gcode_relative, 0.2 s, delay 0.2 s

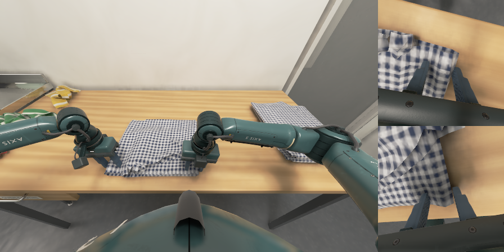R 356 -18 848, 1 16 -99, 0 -99 -16, 41. L 373 287 845, -2 -10 -99, 0 100 -10, 41. Base. Head 0 43. Camera 112 0 1281, 73 0 -68, 0 -100 0

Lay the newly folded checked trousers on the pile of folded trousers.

T1 G91 G1 X0.1 Y0.0 Z-3.2
T2 G91 G1 X0.1 Y-0.1 Z-2.1
